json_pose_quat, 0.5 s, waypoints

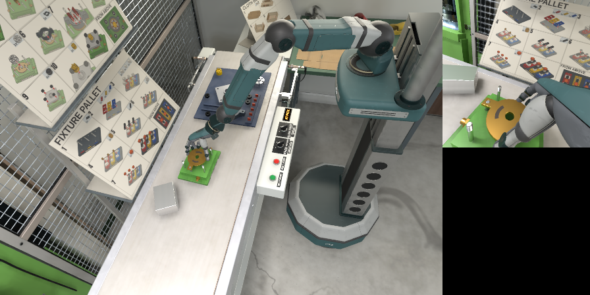R 683 306 70, 6 45 -89, 99 -13 0, 56, tips 15 -3 126, 14 91 126, 7 45 63. Base. Camera 295 967 1077, 23 -56 -79, -97 -22 -12
{"arm": {"position": [0.683, 0.306, 0.070], "rotation": [0.152, -0.731, -0.642, -0.175], "gripper": 0.056, "thumb": [0.015, -0.003, 0.126], "index": [0.014, 0.091, 0.126], "middle": [0.007, 0.045, 0.063]}, "base": [0.000, 0.000, 0.000]}

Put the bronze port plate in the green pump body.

{"arm": {"position": [0.682, 0.307, 0.067], "gripper": 0.041, "thumb": [0.016, 0.018, 0.128], "index": [0.016, 0.069, 0.125]}}
